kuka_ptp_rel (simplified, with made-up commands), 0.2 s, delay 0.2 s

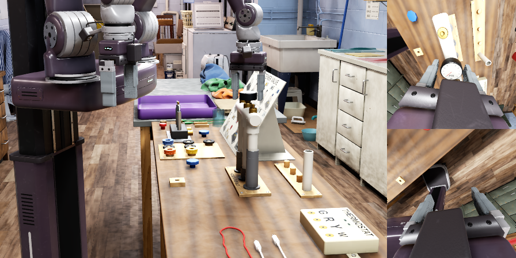R joints 29 -15 25 137 0 34 -28, 233 -283 321, 0 0 -100, 0 -100 0, 94. L joints -5 20 21 108 -1 32 95, 415 157 260, 0 0 -100, 100 0 0, 61. Torso joints 824. Base. Camera 759 -1335 527, -31 92 -23, 95 32 0

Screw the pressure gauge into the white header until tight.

L: PTP_REL {A1 0.02, A2 -0.11, A3 0.04, A4 0.09, A5 0.09, A6 -0.11, A7 0.25}
